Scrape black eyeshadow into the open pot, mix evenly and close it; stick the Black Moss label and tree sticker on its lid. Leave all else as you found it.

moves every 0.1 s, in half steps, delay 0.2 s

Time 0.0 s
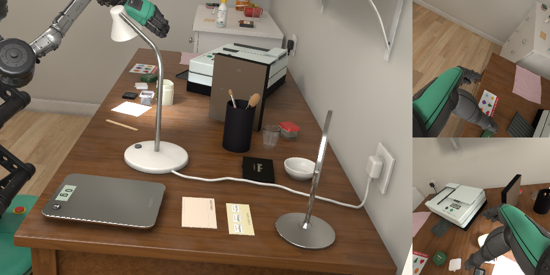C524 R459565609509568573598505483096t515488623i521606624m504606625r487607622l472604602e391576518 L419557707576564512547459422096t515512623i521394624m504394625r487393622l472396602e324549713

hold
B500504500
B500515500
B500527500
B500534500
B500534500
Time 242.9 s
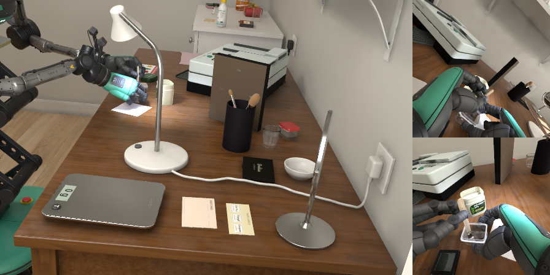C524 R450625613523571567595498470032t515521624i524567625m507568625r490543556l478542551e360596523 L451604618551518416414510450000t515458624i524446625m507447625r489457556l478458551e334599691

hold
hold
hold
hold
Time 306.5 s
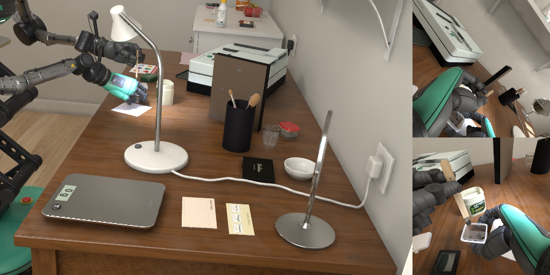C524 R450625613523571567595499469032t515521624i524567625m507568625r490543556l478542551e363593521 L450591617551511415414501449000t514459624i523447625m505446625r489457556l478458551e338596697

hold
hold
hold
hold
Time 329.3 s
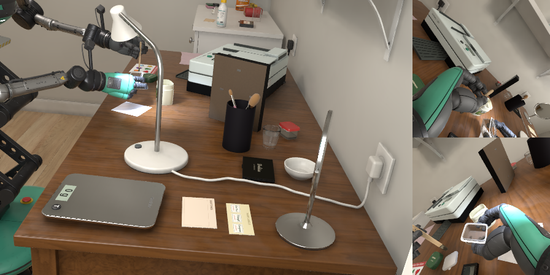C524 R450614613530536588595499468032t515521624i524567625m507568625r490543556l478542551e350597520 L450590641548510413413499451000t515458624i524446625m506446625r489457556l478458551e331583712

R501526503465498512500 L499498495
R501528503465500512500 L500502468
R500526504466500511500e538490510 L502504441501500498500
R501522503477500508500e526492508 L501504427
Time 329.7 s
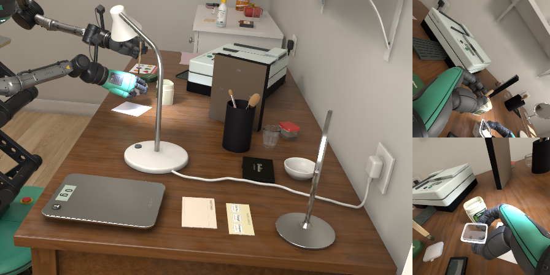C524 R450619613526560576595499469032t515521624i524567625m507568625r490543556l478542551e360593518 L449590640548510413413499451000t515458624i524446625m506446625r489457556l478458551e331584712

R499518502489500503500e510498506 L500504424503500499500
R499514502 L499504426t502484494i498507497m500508496
R500510500 L499504430503500499500
L500502456
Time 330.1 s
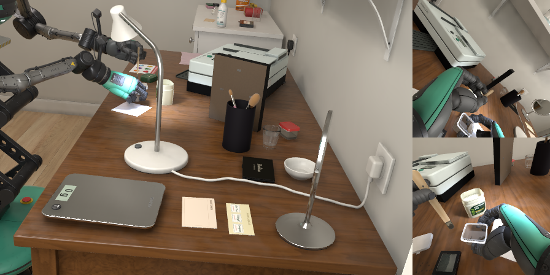C524 R450625613523571566595498469032t515521624i524567625m507568625r490543556l478542551e365592520 L450591624549510413413500451000t515458624i524446625m506446625r489457556l478458551e336591704

L499500486
hold
hold
hold
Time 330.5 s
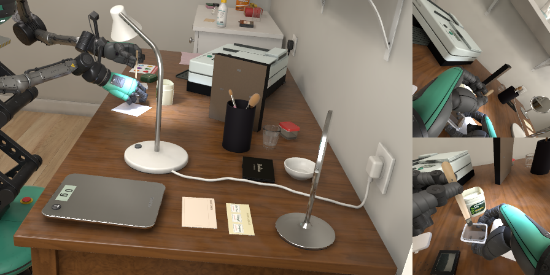C524 R450625613523571567595498469032t515521624i524567625m507568625r490543556l478542551e365592520 L450591617549511413413501451000t515458624i523446625m506446625r489457556l478458551e338596697

L500500500
hold
hold
hold
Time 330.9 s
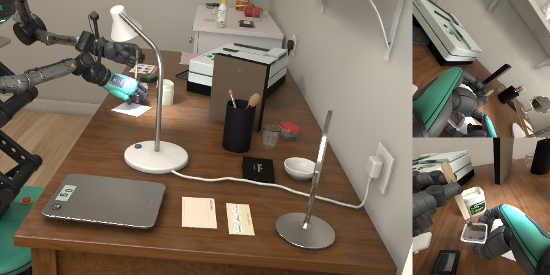C524 R450625613523571567595498469032t515521624i524567625m507568625r490543556l478542551e365592520 L450592617549511413413501451000t515458624i523446625m506446625r489457556l478458551e338596698

hold
hold
hold
hold
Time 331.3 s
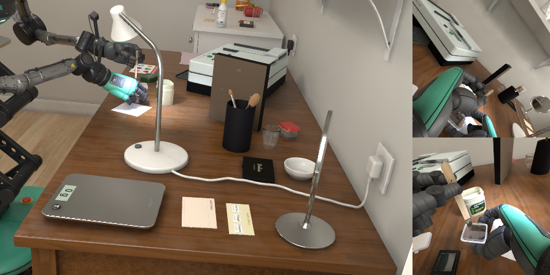C524 R450625613523571567595498469032t515521624i524567625m507568625r490543556l478542551e365592520 L450592617549511413413501451000t515458624i523446625m506446625r489457556l478458551e338596698

hold
hold
hold
hold
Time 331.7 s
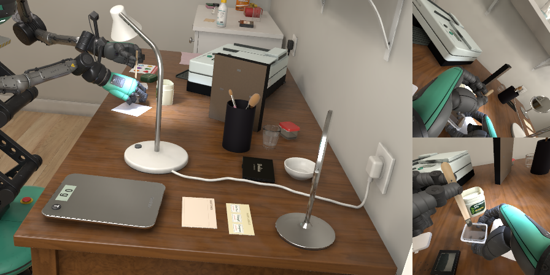C524 R450625613523571567595498469032t515521624i524567625m507568625r490543556l478542551e365592520 L450592617549511413413501451000t515458624i523446625m506446625r489457556l478458551e338596698

hold
hold
hold
hold
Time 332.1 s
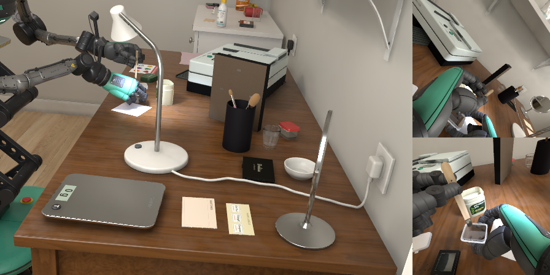C524 R450625613523571567595498469032t515521624i524567625m507568625r490543556l478542551e365592520 L450592617549511413413501451000t515458624i523446625m506446625r489457556l478458551e338596698

hold
hold
hold
hold
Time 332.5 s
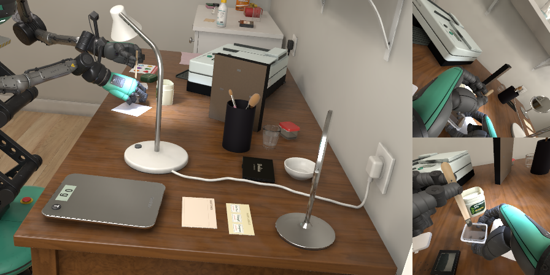C524 R450625613523571567595498469032t515521624i524567625m507568625r490543556l478542551e365592520 L450592617549511413413501451000t515458624i523446625m506446625r489457556l478458551e338596698

hold
hold
hold
hold
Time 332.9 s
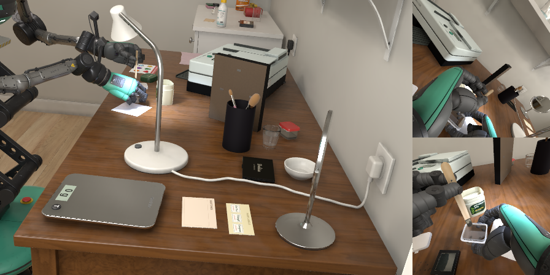C524 R450625613523571567595498469032t515521624i524567625m507568625r490543556l478542551e365592520 L450592617549511413413501451000t515458624i523446625m506446625r489457556l478458551e338596698

L501502498
L502520489
L504540481
L503546479
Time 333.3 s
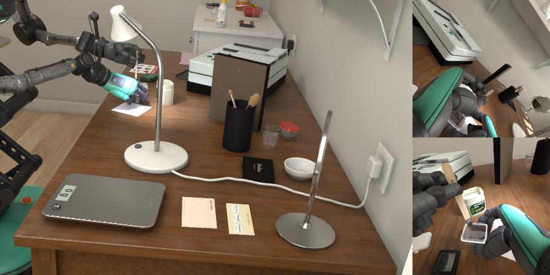C524 R450625613523571567595498469032t515521624i524567625m507568625r490543556l478542551e365592520 L450592616549511413413501451000t515458624i523446625m506446625r489457556l478458551e338596697

L502540480
L503524488m499509496
hold
hold
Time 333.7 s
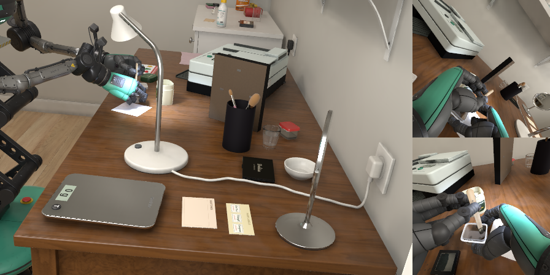C524 R450625613523571567595498469032t515521624i524567625m507568625r490543556l478542551e365592520 L451601612549511413413501451000t515458624i523446625m506446625r489457556l478458551e335600689

hold
hold
hold
hold
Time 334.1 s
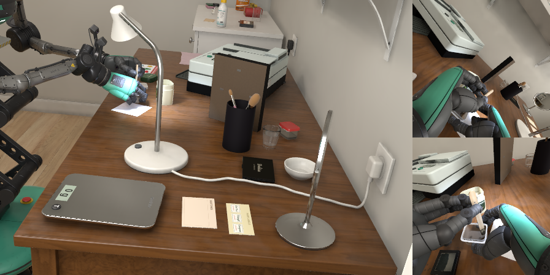C524 R450625613523571567595498469032t515521624i524567625m507568625r490543556l478542551e365592520 L451602612549511413413501451000t515458624i523446625m506447625r489457556l478458551e335600688

hold
L500510500495500497500
L500518500490500497500
L492516498493500500500
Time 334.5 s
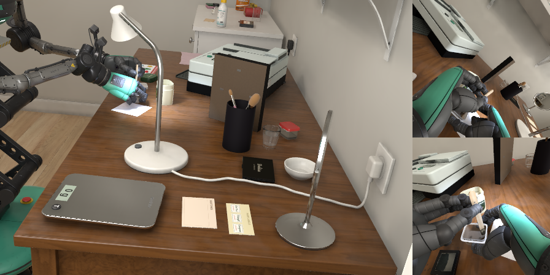C524 R450625613523571567595498469032t515521624i524567625m507568625r490543556l478542551e365592520 L451602612549510413413502451000t515458624i523446625m506447625r489457556l478458551e335600688

L484506500497500505500
L482502503499500506500
L484500504501500505500t501483493i499505498m500509495
L488500509504500505500
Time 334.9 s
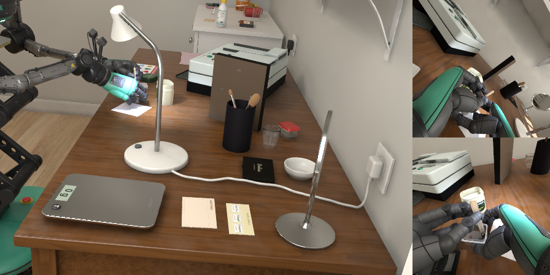C524 R450625613523571567595498469032t515521624i524567625m507568625r490543556l478542551e365592520 L449604612548507413413498451000t515458624i523447625m506446625r489457556l478458551e331601684

L495498513505500503500
L505498512504500500500m499510494
L510500506502500497500
L509500496498500496500
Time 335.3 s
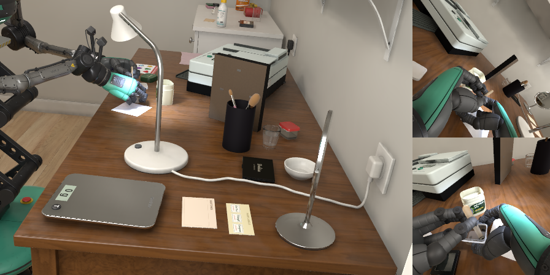C524 R450625613523571567595498469032t515521624i524567625m507568625r490543556l478542551e365592520 L447604614548511413413497451000t515458624i523446625m507446625r489457556l478458551e330600688

L504500489497500498500
L497500489497500501500e500502496
L490500494498500503500
L489498503
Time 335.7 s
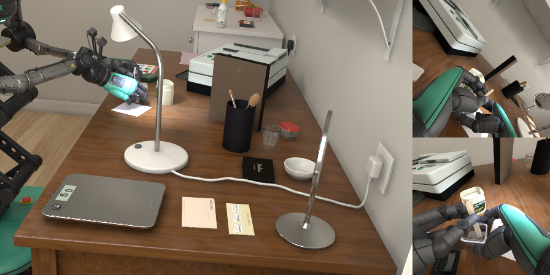C524 R450625613523571567595498469032t515521624i524567625m507568625r490543556l478542551e365592520 L448604613549509413413498451000t515458624i524446625m507447625r489457556l478458551e331600686

L494498510503500502500
L505498512505500499500
L512500507
L509500496498500496500
